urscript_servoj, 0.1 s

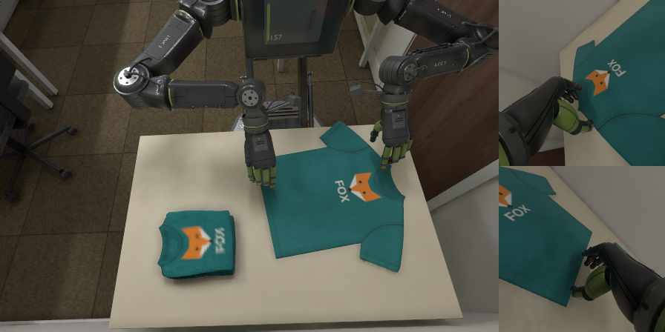R joints 79 41 -84 124 -134 84 -104, 450 -98 63, 1 0 -100, 99 12 1, 66, tips 15 13 125, 21 104 125, 4 83 125, -12 82 122, -28 81 109. L joints 61 62 -63 136 45 -91 74, 412 224 66, 0 1 -100, -99 -13 0, 66, tips 15 -13 125, 21 -104 125, 4 -83 125, -12 -82 122, -27 -81 109. Torso joints 280. Base. Camera 790 -129 780, -44 -2 -90, 4 100 -4
servoj([1.3836, 0.7220, -1.4681, 2.1694, -2.3307, 1.4616, -1.8116]) # right
rq_move(80) # right
set_thumb([0.015, 0.013, 0.125]) # right
set_index([0.021, 0.104, 0.125]) # right
set_middle([0.004, 0.083, 0.125]) # right
set_ring([-0.012, 0.082, 0.122]) # right
set_little([-0.028, 0.081, 0.109]) # right
servoj([1.0603, 1.0761, -1.1036, 2.3726, 0.7831, -1.5856, 1.2885]) # left
rq_move(80) # left
set_thumb([0.015, -0.013, 0.125]) # left
set_index([0.021, -0.104, 0.125]) # left
set_middle([0.004, -0.083, 0.125]) # left
set_ring([-0.012, -0.082, 0.122]) # left
set_little([-0.027, -0.081, 0.109]) # left
set_torso([0.280])
set_base([0.000, 0.000, 0.0000])

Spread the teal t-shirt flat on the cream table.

servoj([1.3570, 0.7317, -1.4843, 2.1650, -2.3616, 1.4314, -1.8167]) # right
rq_move(91) # right
set_thumb([0.015, 0.016, 0.125]) # right
set_index([0.021, 0.103, 0.125]) # right
set_middle([0.004, 0.078, 0.125]) # right
set_ring([-0.012, 0.077, 0.122]) # right
set_little([-0.027, 0.079, 0.109]) # right
servoj([1.0154, 1.0790, -1.1294, 2.3704, 0.7230, -1.5625, 1.3102]) # left
rq_move(91) # left
set_thumb([0.015, -0.016, 0.125]) # left
set_index([0.021, -0.103, 0.125]) # left
set_middle([0.004, -0.078, 0.125]) # left
set_ring([-0.012, -0.078, 0.122]) # left
set_little([-0.027, -0.079, 0.109]) # left
set_base([0.000, 0.000, 0.0001])
